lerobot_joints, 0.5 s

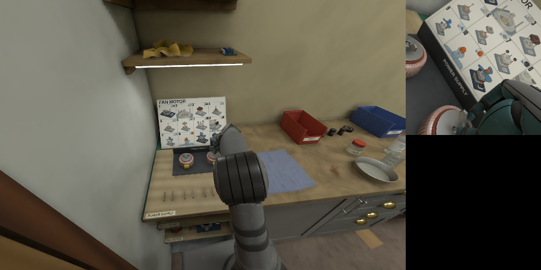R joints -34 21 -49 105 52 34 -56, 544 -23 92, 0 0 -100, 98 18 0, 5, tips 14 26 104, 14 50 106, 5 38 55. Torso joints 540. Base. Camera 24 142 625, 77 -15 -62, -20 -98 0
{"j1.pos": -33.6, "j2.pos": 21.0, "j3.pos": -48.7, "j4.pos": 105.0, "j5.pos": 52.4, "j6.pos": 34.3, "j7.pos": -56.2, "grip.pos": 6, "thumb_x.pos": 14.1, "thumb_y.pos": 25.9, "thumb_z.pos": 103.9, "index_x.pos": 13.7, "index_y.pos": 49.8, "index_z.pos": 105.8, "middle_x.pos": 5.5, "middle_y.pos": 37.6, "middle_z.pos": 54.8, "t1.pos": 540.0, "forward.pos": 0.0, "left.pos": 0.0, "turn_left.pos": 0.0}

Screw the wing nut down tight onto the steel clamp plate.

{"j1.pos": -32.8, "j2.pos": 21.4, "j3.pos": -47.4, "j4.pos": 106.2, "j5.pos": 54.1, "j6.pos": 32.9, "j7.pos": -58.0, "grip.pos": 0, "thumb_x.pos": 14.7, "thumb_y.pos": 32.1, "thumb_z.pos": 102.2, "index_x.pos": 14.4, "index_y.pos": 43.4, "index_z.pos": 103.8, "middle_x.pos": 5.5, "middle_y.pos": 37.6, "middle_z.pos": 55.0, "t1.pos": 540.0, "forward.pos": -0.1, "left.pos": 0.0, "turn_left.pos": 0.0}
